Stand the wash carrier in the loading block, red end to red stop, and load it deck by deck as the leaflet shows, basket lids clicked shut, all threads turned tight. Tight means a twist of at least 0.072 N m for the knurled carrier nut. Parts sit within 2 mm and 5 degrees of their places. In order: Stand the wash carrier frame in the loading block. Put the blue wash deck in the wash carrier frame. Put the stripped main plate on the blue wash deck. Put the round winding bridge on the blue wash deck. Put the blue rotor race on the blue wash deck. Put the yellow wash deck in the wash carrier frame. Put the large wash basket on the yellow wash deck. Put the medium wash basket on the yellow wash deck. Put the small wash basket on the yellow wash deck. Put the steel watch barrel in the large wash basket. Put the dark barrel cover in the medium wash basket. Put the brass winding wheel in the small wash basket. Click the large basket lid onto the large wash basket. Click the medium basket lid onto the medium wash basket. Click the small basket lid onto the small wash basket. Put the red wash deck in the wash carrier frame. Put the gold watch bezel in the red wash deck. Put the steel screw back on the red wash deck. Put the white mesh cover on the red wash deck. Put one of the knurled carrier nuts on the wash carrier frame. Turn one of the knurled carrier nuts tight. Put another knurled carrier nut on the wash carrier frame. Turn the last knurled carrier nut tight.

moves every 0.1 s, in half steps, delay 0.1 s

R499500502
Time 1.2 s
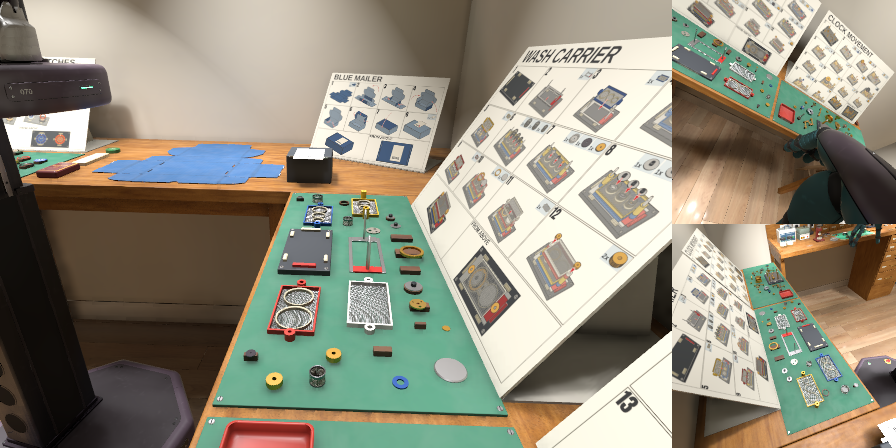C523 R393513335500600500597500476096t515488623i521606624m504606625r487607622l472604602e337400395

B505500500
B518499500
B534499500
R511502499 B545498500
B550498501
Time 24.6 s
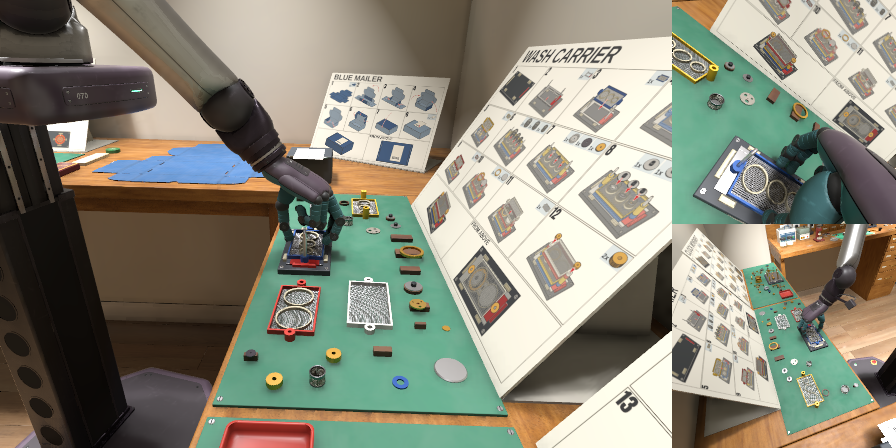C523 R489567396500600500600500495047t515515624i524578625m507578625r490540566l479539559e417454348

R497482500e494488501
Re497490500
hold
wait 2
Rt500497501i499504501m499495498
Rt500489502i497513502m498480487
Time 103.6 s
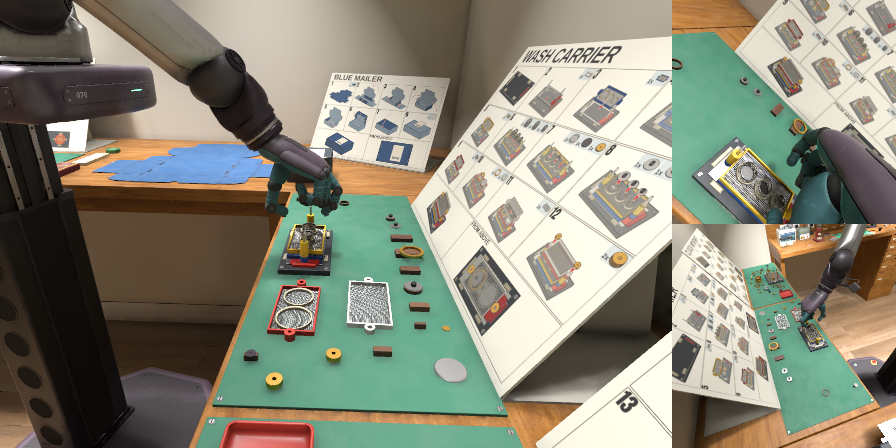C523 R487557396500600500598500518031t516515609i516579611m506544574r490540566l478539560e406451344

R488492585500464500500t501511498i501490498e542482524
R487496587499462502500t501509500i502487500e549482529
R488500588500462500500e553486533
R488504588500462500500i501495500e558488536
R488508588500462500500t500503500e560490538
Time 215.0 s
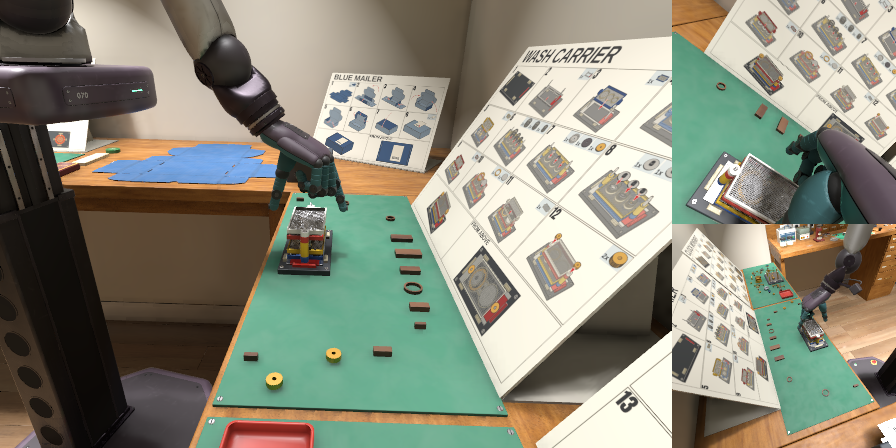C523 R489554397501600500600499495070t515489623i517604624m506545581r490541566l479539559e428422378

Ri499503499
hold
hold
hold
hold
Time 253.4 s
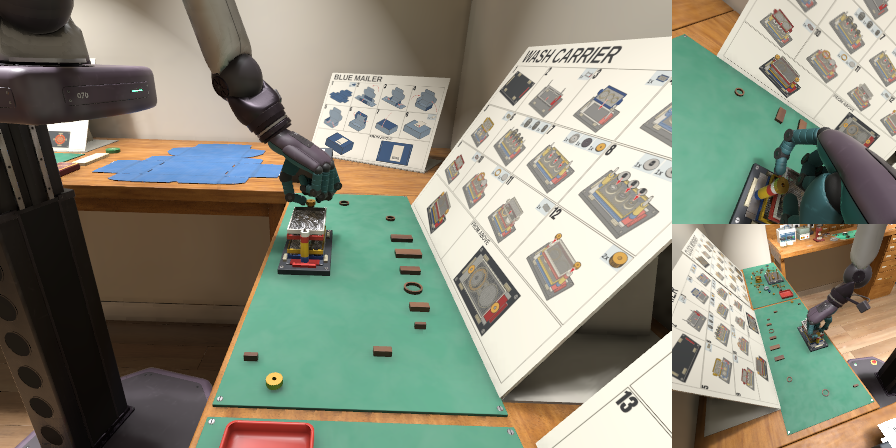C523 R489559409499600500599501488002t507534606i529558608m507544572r490541565l478540558e439425390

Rt505504499
Ri496496498
Rt506503498
Rt506503498i496496497
Rt507503498i496496497
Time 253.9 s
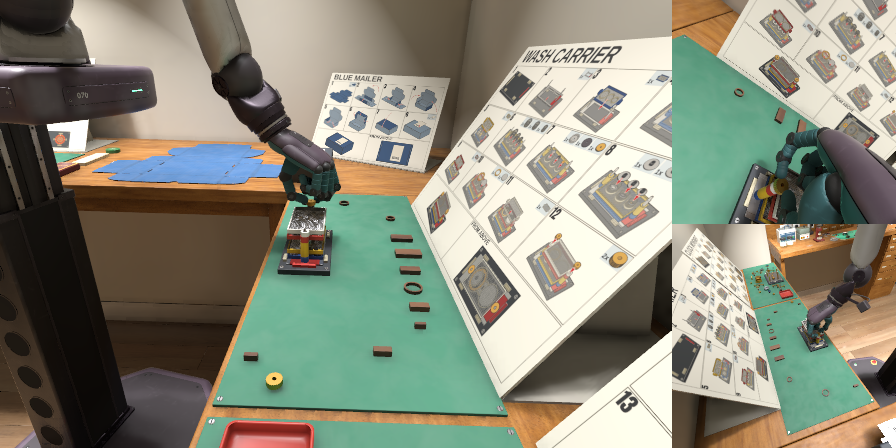C523 R489559409500600500599500488001t510535607i526557609m507544572r490541565l478540558e439425390

Rt507504497i496496497
Rt506504497i496496497
Rt506504497
Ri498495497
Rt503499499i499501499
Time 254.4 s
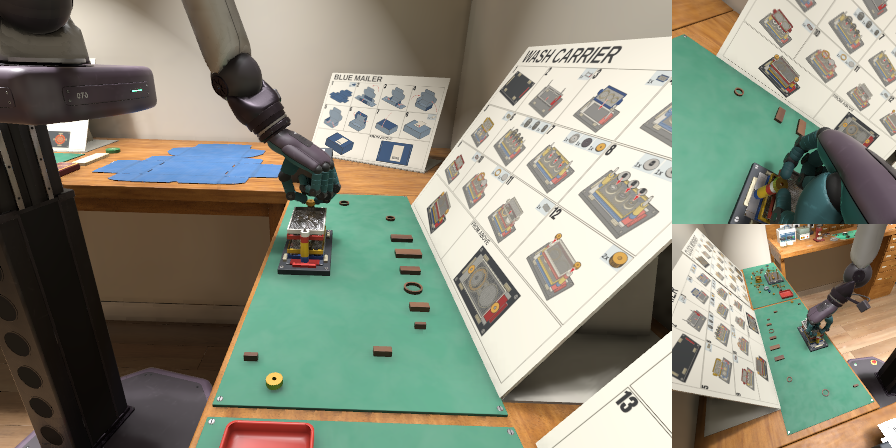C523 R489559409500600500599501488003t516534607i520559609m507544572r490541565l478540558e439425390

Rt502497499i499504499
hold
R499500502t497498500i503503500
Rt492500501i508500501
Rt488502501i510497501
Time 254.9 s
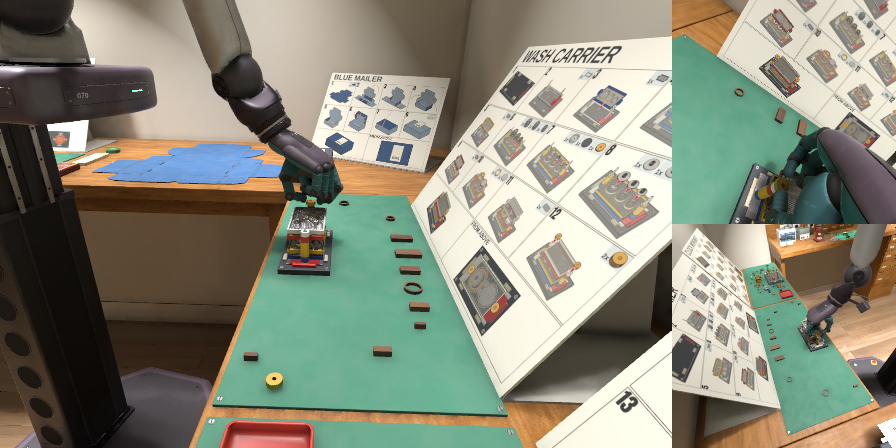C523 R489559410499600500599501488008t519531606i519563608m507544572r490541565l478540558e439425390

Rt491503500i508496500
Rt496504500i503495499
Rt501506499i498493498
Rt504507499i495492498
Rt505505499
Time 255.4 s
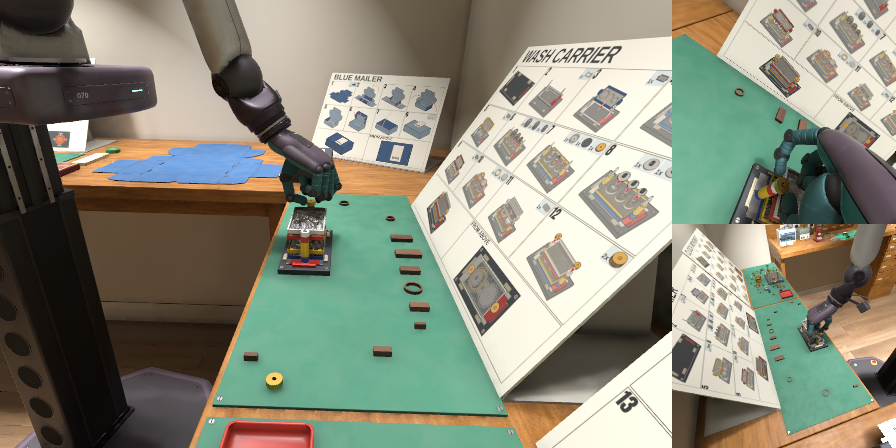C523 R489559410499600500599501488001t508535606i528558608m507544572r490541565l478540558e439425390

hold
Rt506503498i497496498
Rt506503498i496497498
Rt507503497i496497497
Rt507504497i496497497
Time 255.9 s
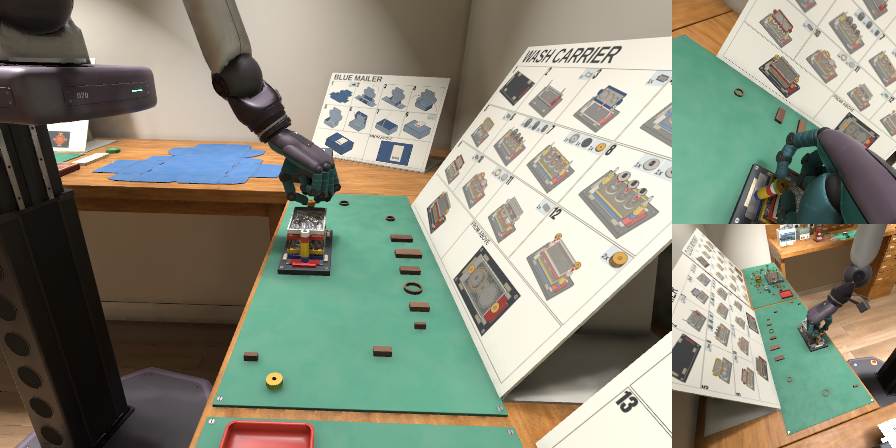C523 R490559409500600500599500488001t511535607i525557609m507544572r490541565l478540558e439425390

Rt507504497i496496497
Rt506504498
Rt506504498i498495498
Rt503499499i498500499
Rt503498499i499503500
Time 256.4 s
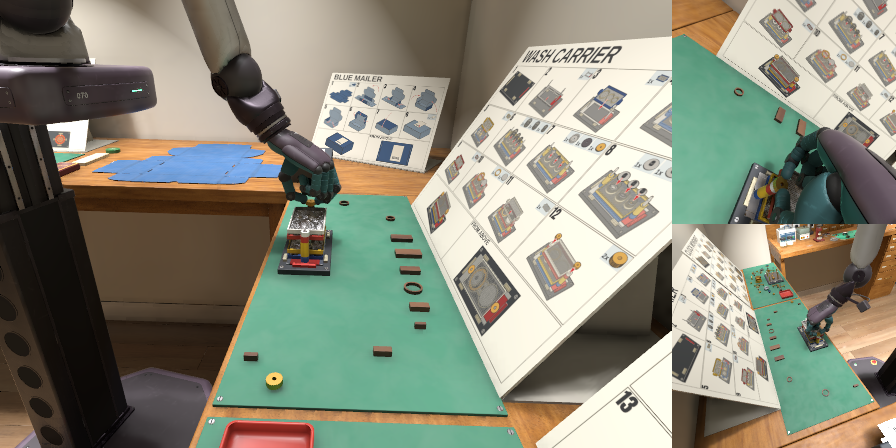C523 R489559409500600500599500487004t517533607i519559609m507544572r490541565l478540558e439425389

Rt502497499i499504500
Rt499498500i502503500
Rt493499500i506501500
Rt489502501i510498500
Rt489503500i509496500
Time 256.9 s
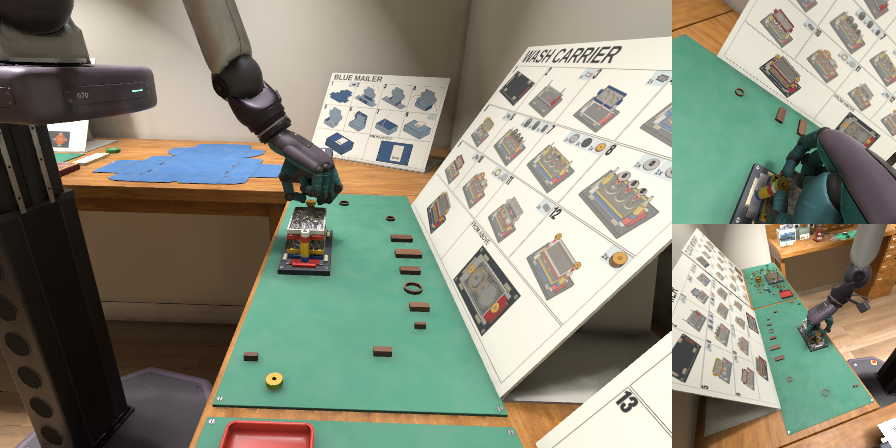C523 R489559410499600500599501488008t517530606i520563609m507544572r490541565l478540558e439425390

Rt494504500i505495500
Rt500505499i500494499
Rt504507499i497493498
Rt505507499i496493498
Rt505504499i497496498
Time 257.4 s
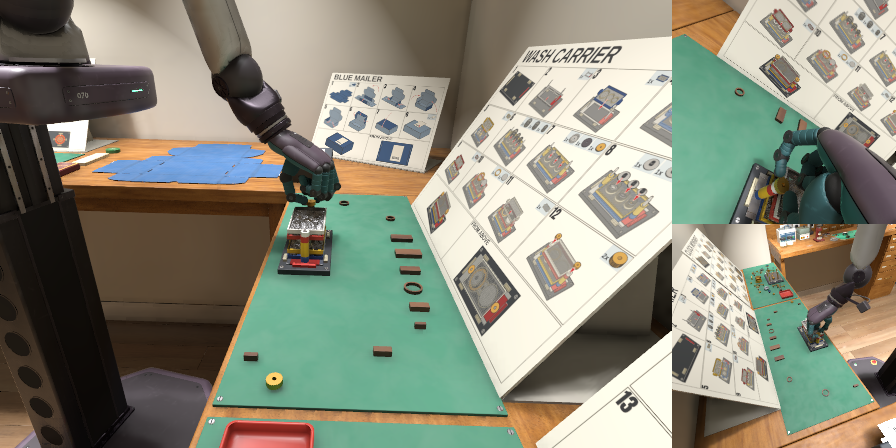C523 R489559410499600500599501488000t508536606i528556608m507544572r490541565l478540558e439425390

Ri496496498
Rt506503498i495496497
Rt506503497i495496497
Rt507504497i495496497
Rt507504497i496496497
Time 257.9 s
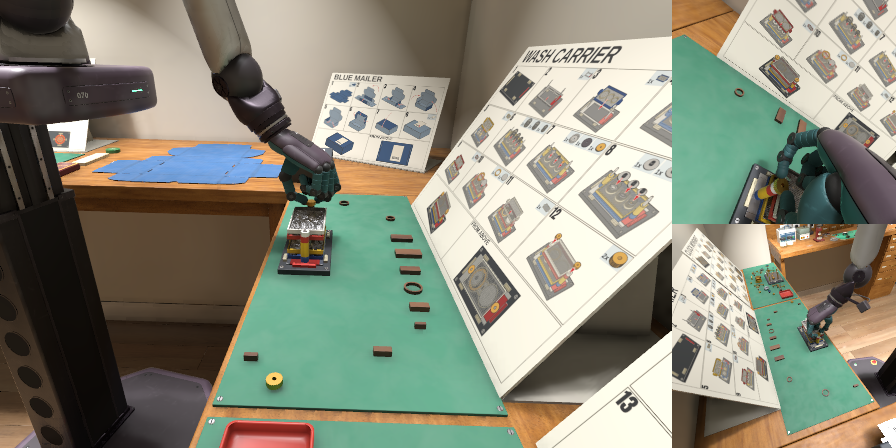C523 R489559410500600500599500488002t511534607i525558609m507544572r490541565l478540558e439425390

Rt506505497i496495497
Rt505505497
hold
Rt502499499i499502499
Rt501497499i499505499
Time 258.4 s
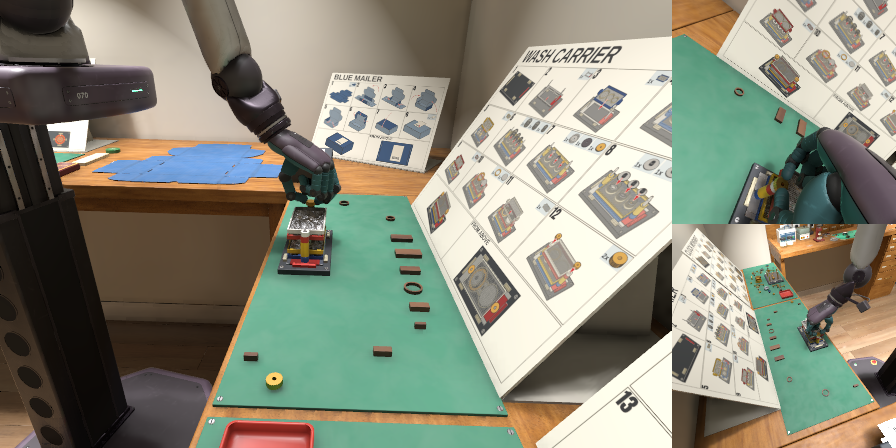C523 R489559409500600500599500488003t518533607i519559609m507544572r490541565l478540558e439425389

Rt500497500i500505500
Rt495498500i504503500
Rt491501500i509499500
Rt489502500i511496500
Rt492503500i507495500
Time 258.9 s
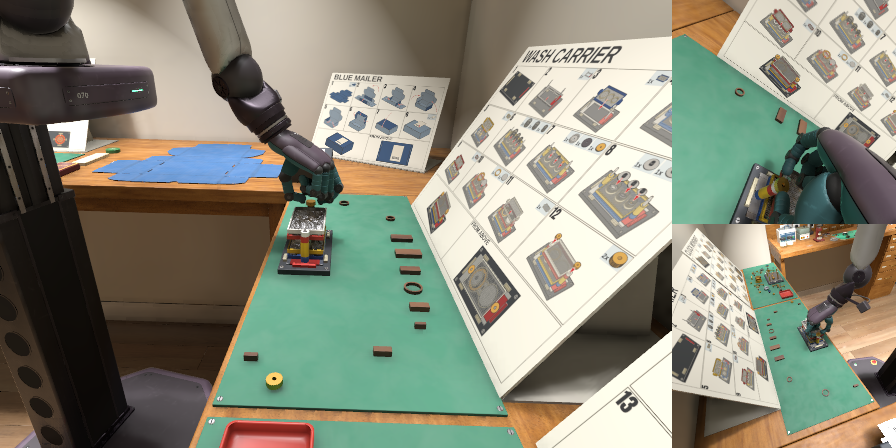C523 R489559410499600500599501488008t515531606i522564608m507544572r490541565l478540558e439425390

Rt497504500i502494500
Rt502506499i497493498
Rt505508499i496493498
Rt505505499i496495498
hold
